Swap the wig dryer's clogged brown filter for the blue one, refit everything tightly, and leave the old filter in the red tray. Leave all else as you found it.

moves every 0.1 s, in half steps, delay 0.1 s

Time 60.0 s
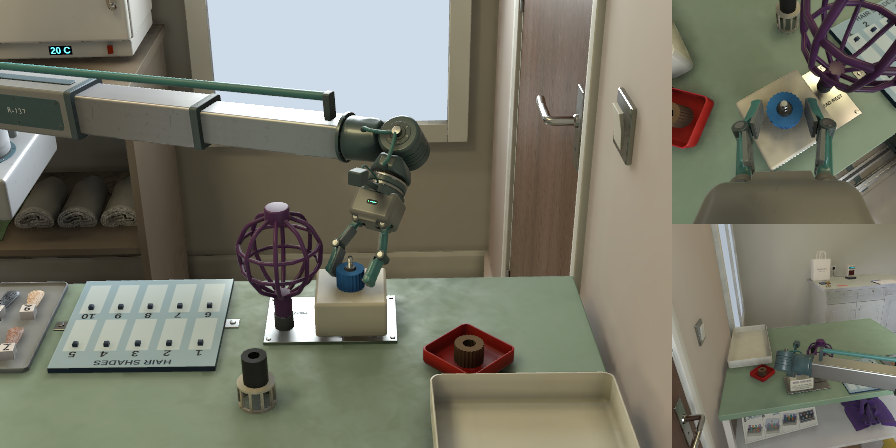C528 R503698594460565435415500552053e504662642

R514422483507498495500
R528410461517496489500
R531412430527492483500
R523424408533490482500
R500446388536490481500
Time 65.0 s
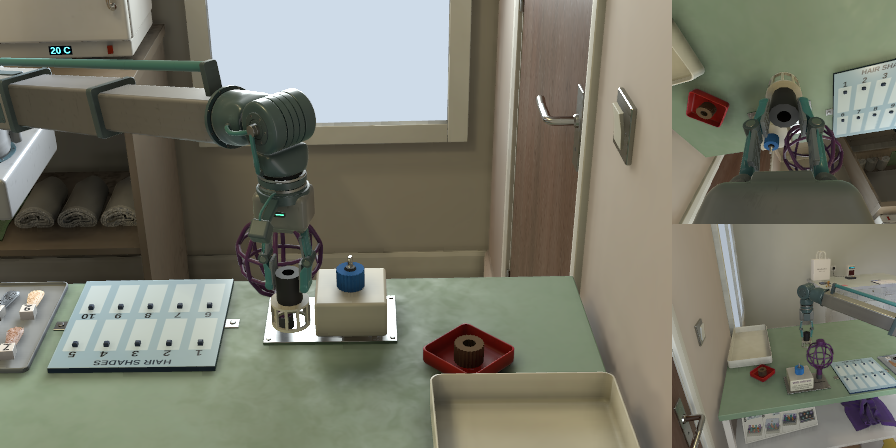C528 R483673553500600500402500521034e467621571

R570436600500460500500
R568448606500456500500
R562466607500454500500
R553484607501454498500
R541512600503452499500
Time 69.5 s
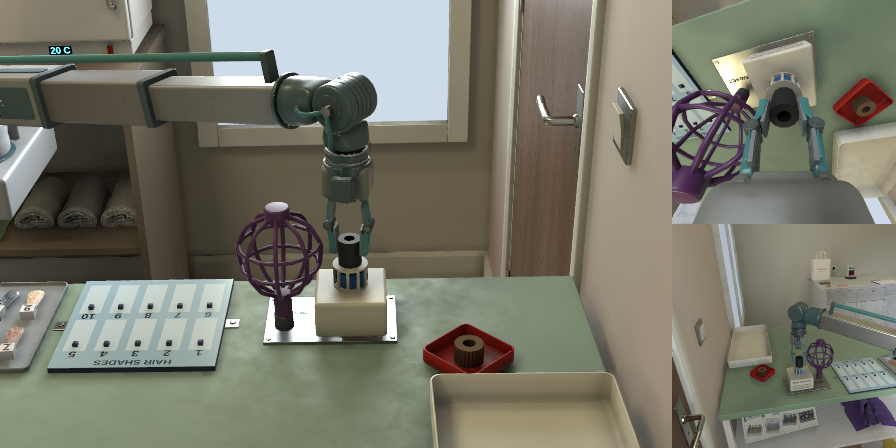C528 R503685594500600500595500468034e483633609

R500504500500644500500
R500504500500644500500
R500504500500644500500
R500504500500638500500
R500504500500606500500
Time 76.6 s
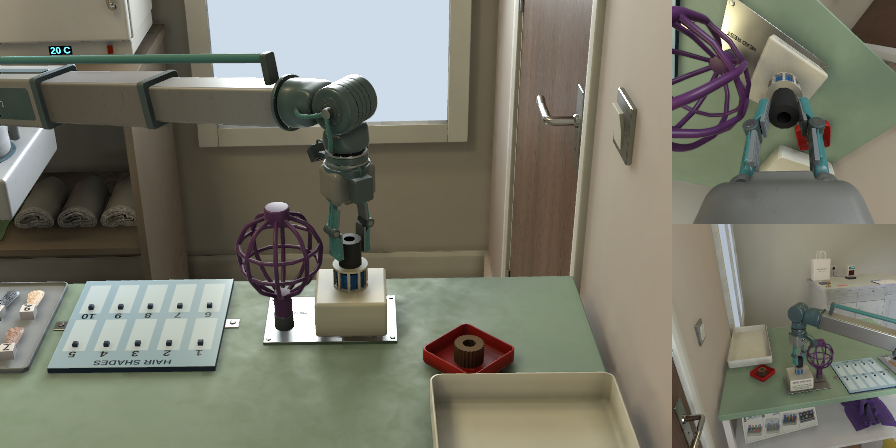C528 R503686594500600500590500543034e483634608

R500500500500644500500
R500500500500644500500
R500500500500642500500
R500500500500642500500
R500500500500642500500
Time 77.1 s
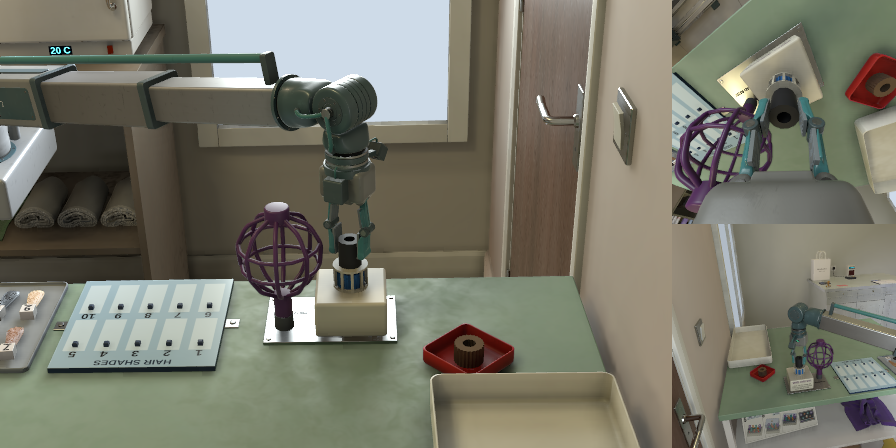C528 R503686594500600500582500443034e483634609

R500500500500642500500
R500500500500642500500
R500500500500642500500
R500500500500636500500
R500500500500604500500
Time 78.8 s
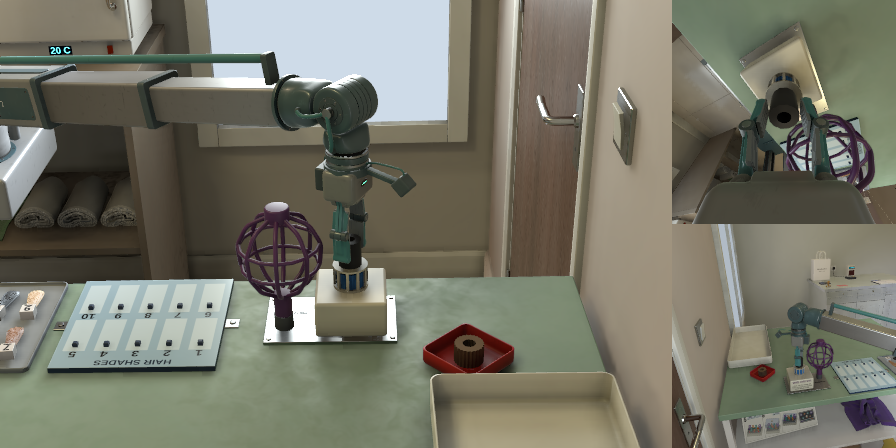C528 R503686594500600500456500410042e483634609

R500500500500376500500
R500500500500364500500
R500500500500362500500
R500500500500360500500
R500500500500360500500
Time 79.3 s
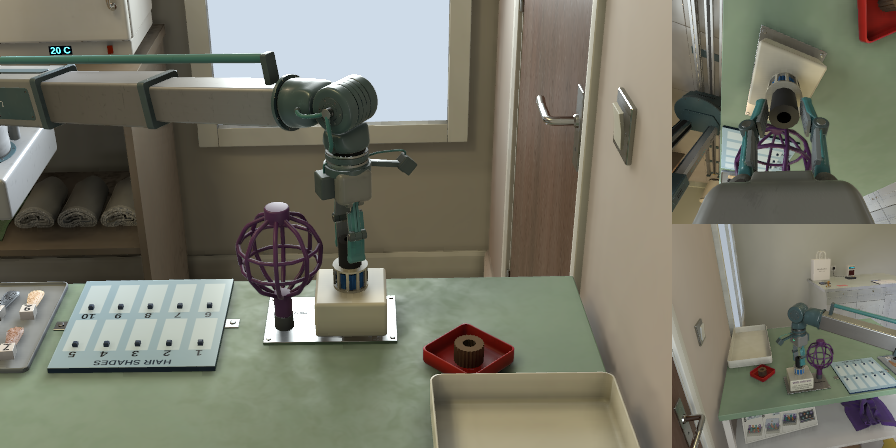C528 R503686594500600500543500410042e483634609

R500500500500360500500
R500500500500360500500
R500500500500358500500
R500500500500358500500
R500500500500360500500
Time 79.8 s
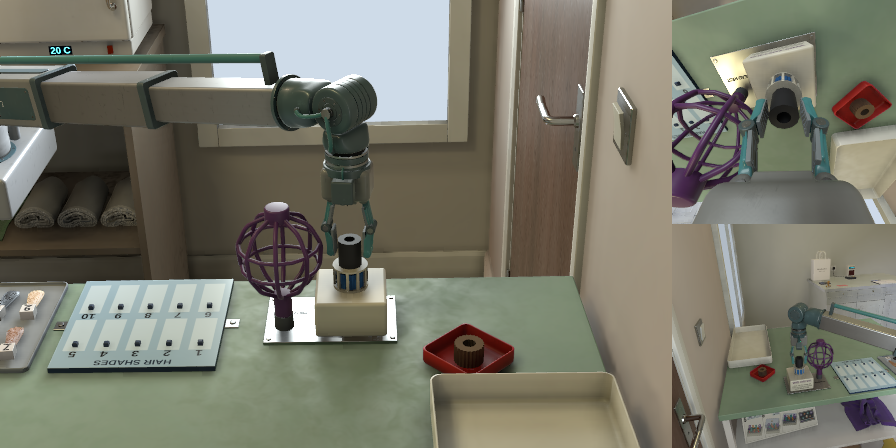C528 R503686594500600500600500491042e483634609

R500500500499360502500
R500500500499360502500
R500500500500360500500
R500500500500360500500
R500500500500360500500
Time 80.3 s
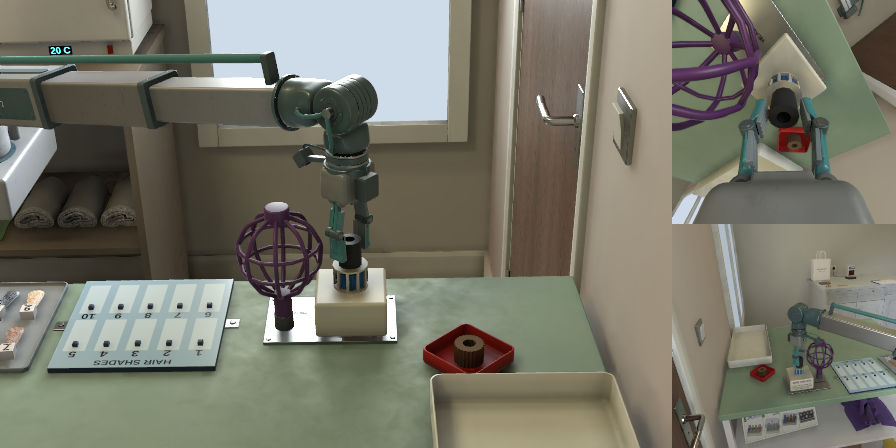C528 R503686594500600500559500581042e483634609

R500500500500360500500
R500500500500358500500
R500500500500358500500
R500500500500360500500
R500500500500360500500
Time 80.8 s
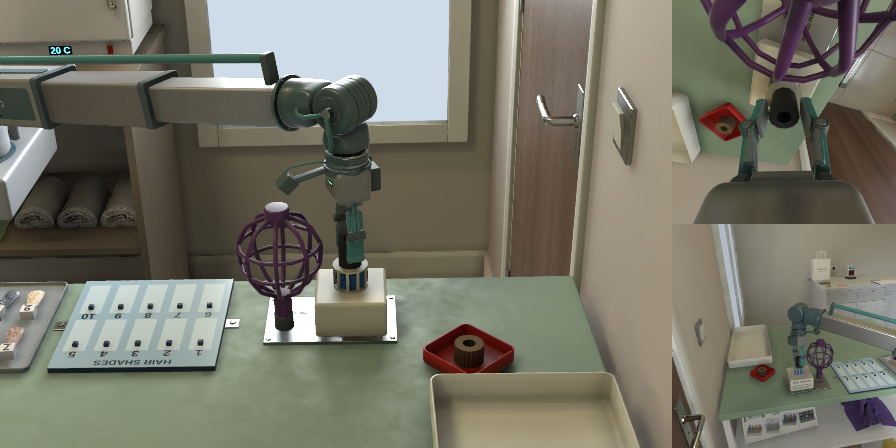C528 R503686594500600500460500592042e483634608

R500500500500360500500
R500500500500360500500
R500500500500360500500
R500500500500360500500
R500500500500360500500
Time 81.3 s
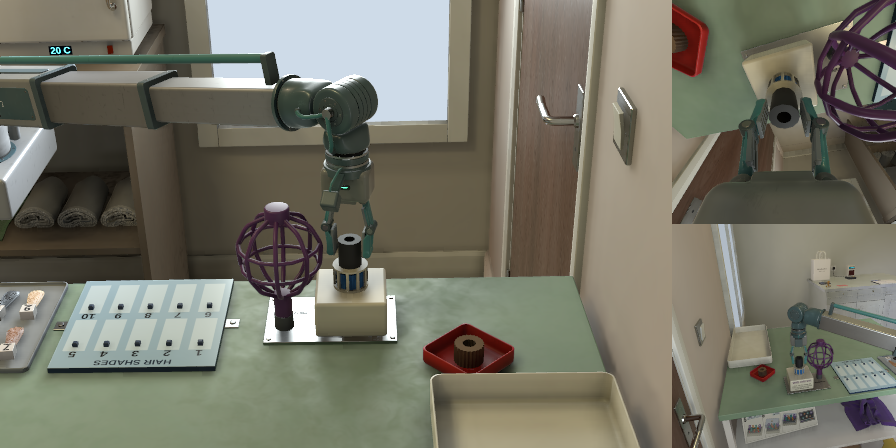C528 R503686594500600500401500514042e483634608

R500500500500366500500
R500500500500404500500
hold
hold
R500500500500496500460
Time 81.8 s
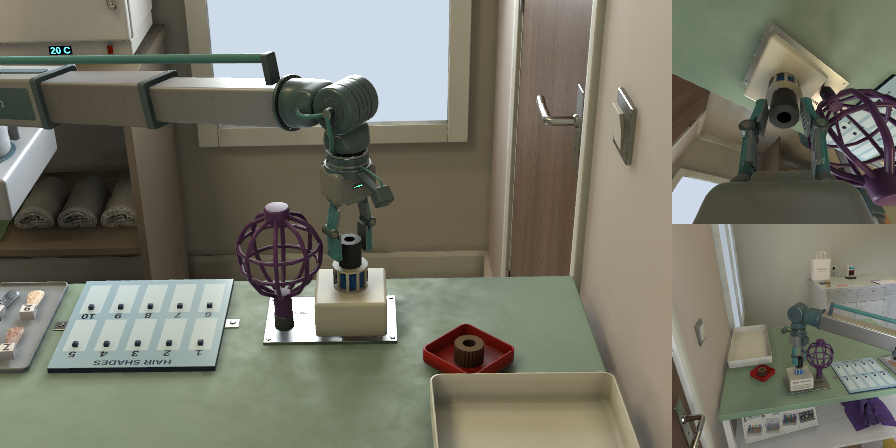C528 R503686594500600500417500445042e483634608

R500500500500500500460
R500500500500500500460
hold
R500500500500500500464
hold
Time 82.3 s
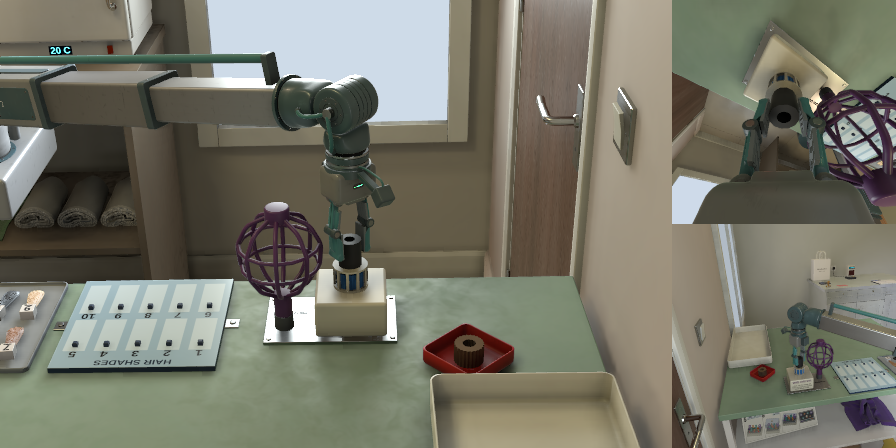C528 R503686594500600500417500444035e483634608

hold
hold
R500500500500546500500
R500500500500592500500
R500502500500628500500
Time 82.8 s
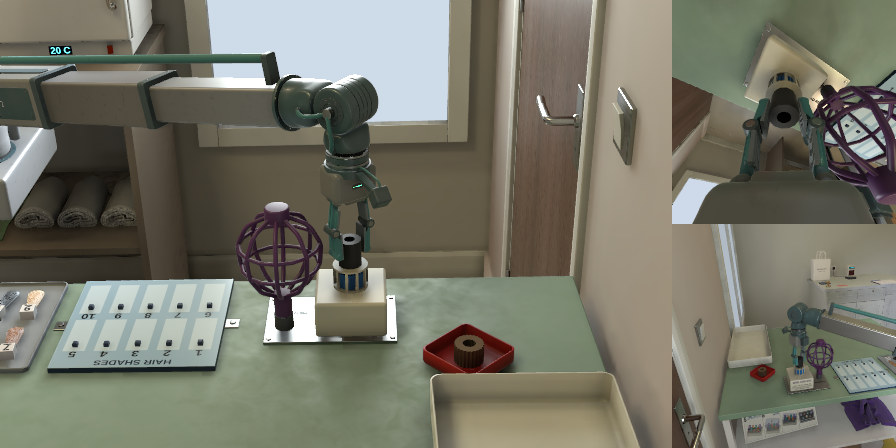C528 R503686594500600500411500455034e483634608

R500502500500638500500
R500502500500642500500
R500502500500642500500
R500502500500642500500
R500502500500642500500
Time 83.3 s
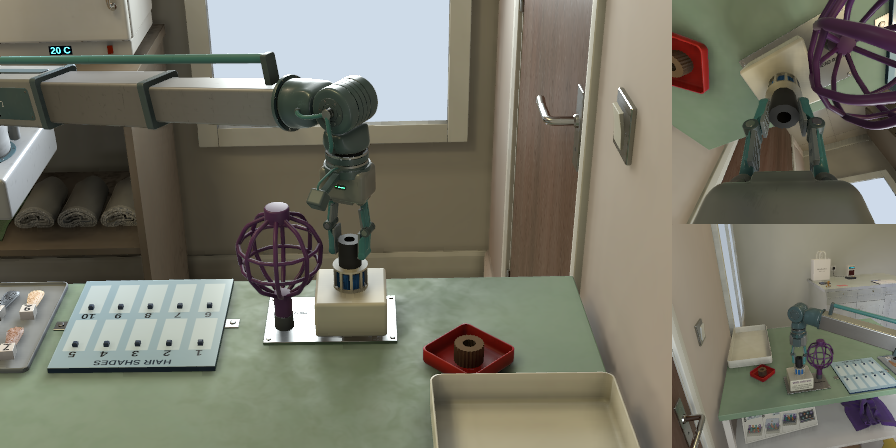C528 R503686594500600500415500552034e483634608

R500502500500644500500
R500502500500644500500
R500502500499642502500
R500502500499642502500
R500502500500642500500
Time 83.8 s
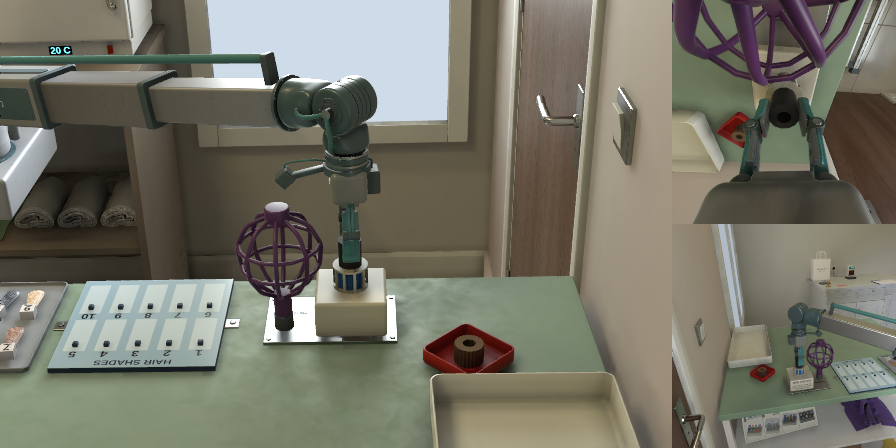C528 R503686594500600500502500600034e483634608

R500502500500644500500
R500502500500644500500
R500502500500642500500
R500502500500642500500
R500502500500642500500
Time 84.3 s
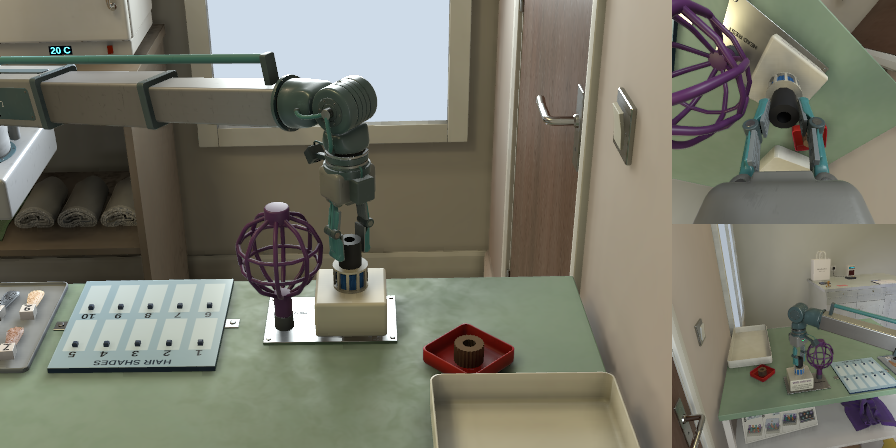C528 R503686594500600500588500548034e483634609

R500502500500642500500
R500502500500642500500
R500502500500644500500
R500502500500644500500
R500502500500644500500
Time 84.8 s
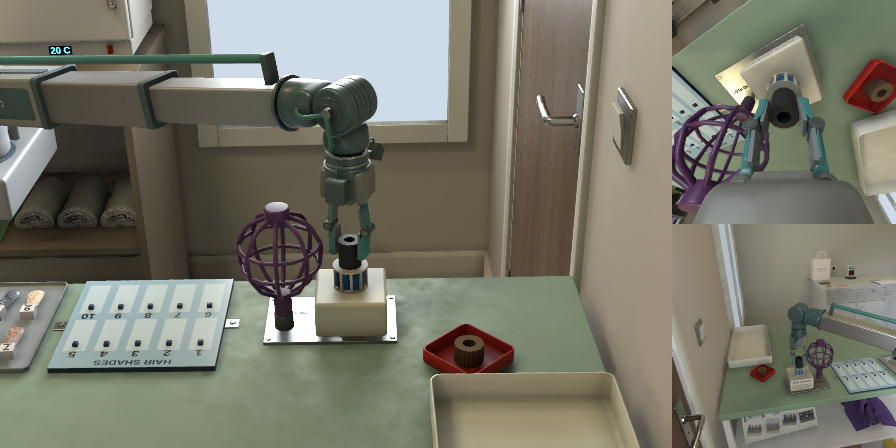C528 R503686594500600500585500448034e483634609

R500502500500642500500
R500502500500642500500
R500502500500636500500
R500502500500604500500
R500502500500566500510
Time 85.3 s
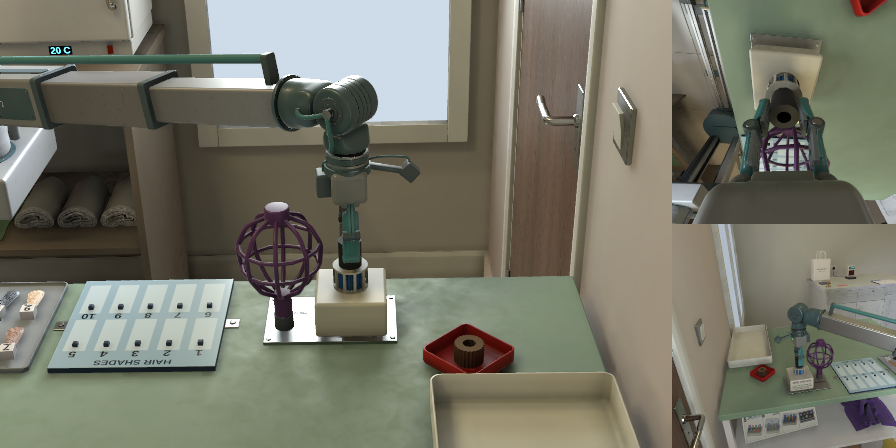C528 R503686594500600500500500400034e483634609

R500502500500532500507
hold
hold
R500498500500492500500
R501498498500454500500
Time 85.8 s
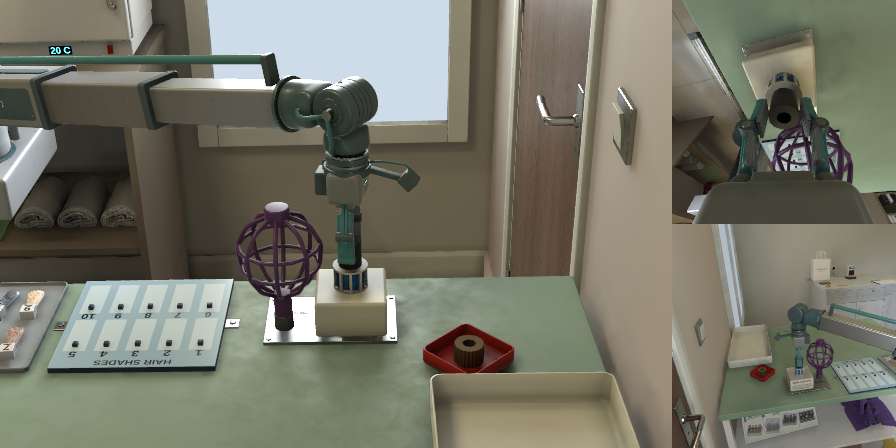C528 R503687594500600500479500402042e483634609

R500500500500410500500
R500500500500376500500
R500500500500362500500
R500500500500358500500
R500500500500358500500
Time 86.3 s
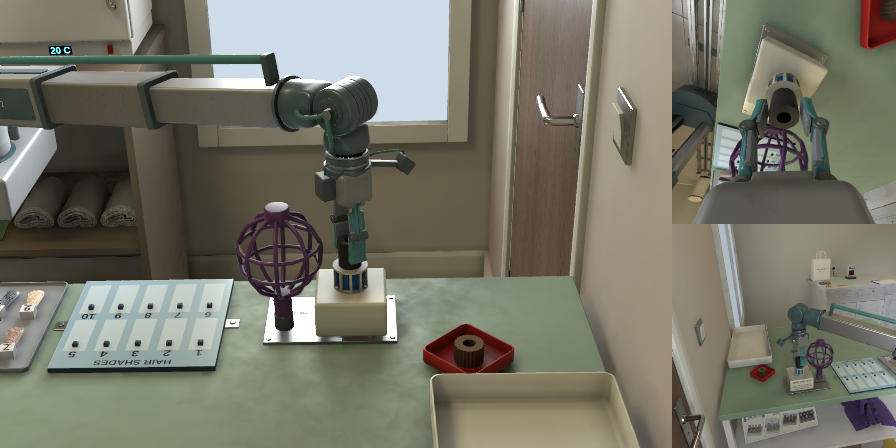C528 R503687594500600500550500413042e483634609

R500500500500358500500
R500500500502358501500
R500500500502358501500
R500500500500364500500
R500500500500404500500
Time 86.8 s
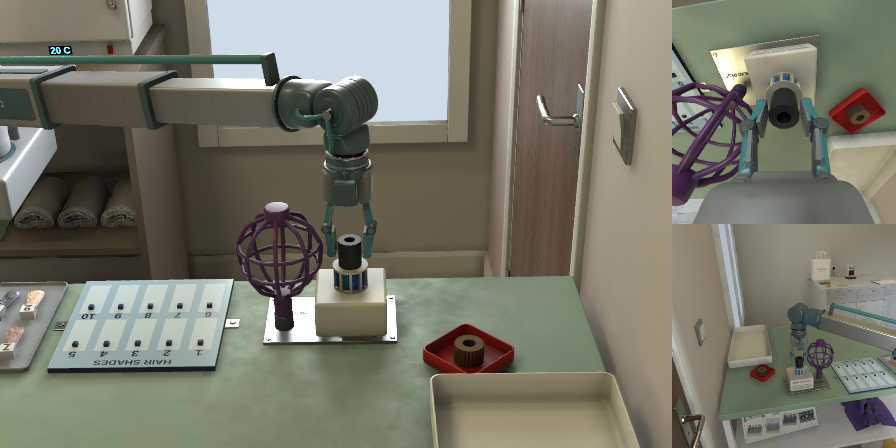C528 R503687594500600500600500499042e483634608

R500500500500448500500
hold
R500500500500496500460
R500500500500500500460
R500500500500500500460
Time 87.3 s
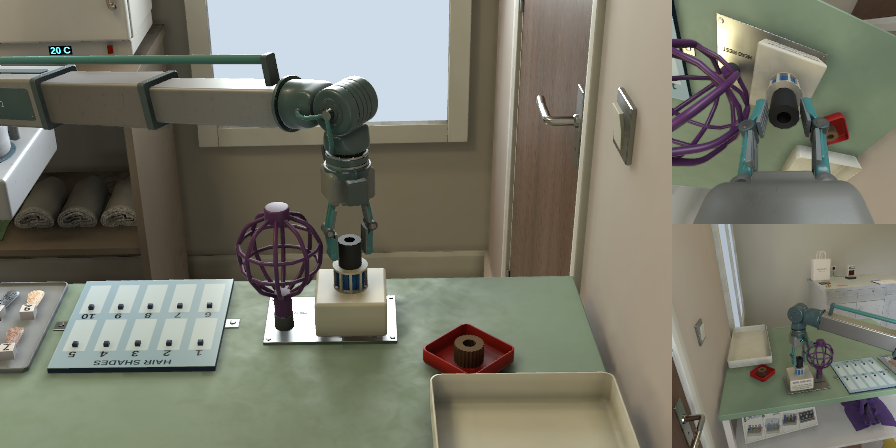C528 R503687594500600500595500531042e483634608

hold
R500500500500500500464
hold
hold
hold
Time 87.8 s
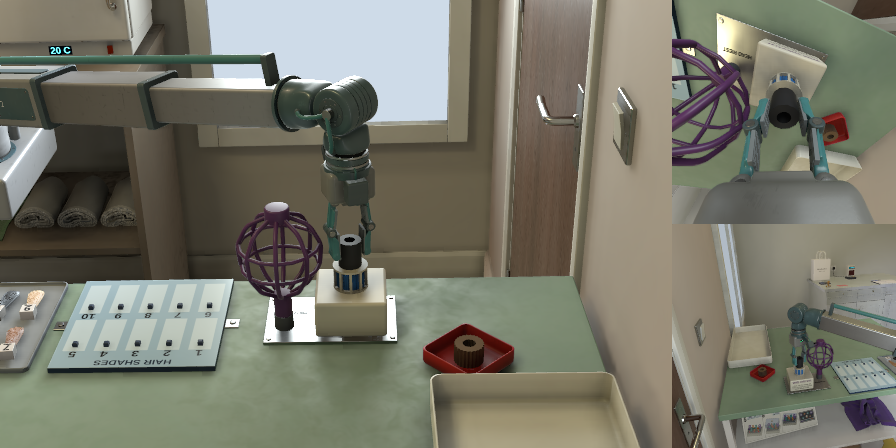C528 R503687594500600500595500531035e483634608

R500500500500542500500
R500500500500584500500
R500500500500616500500
R500500500500626500500
R500500500500628500500
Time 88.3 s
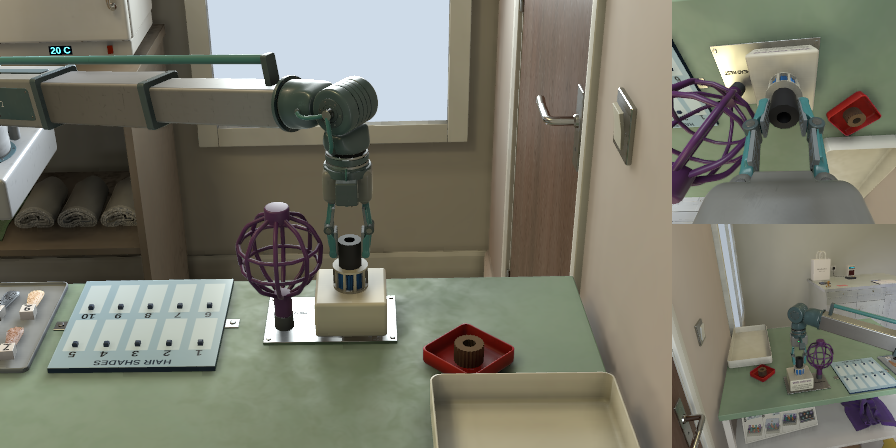C528 R503687594500600500599500485034e483634608

R500500500500628500500
R500500500500628500500
R500500500500628500500
R500500500500630500500
R500500500500626500500
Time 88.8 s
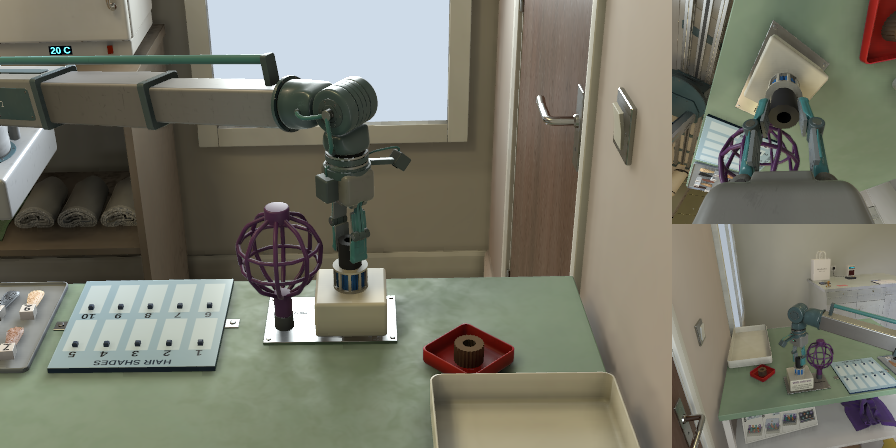C528 R503687594500600500546500411034e483634608

R500500500500610500500
R500500500500588500500
R500500500500556500500
R500500500500530500500
hold
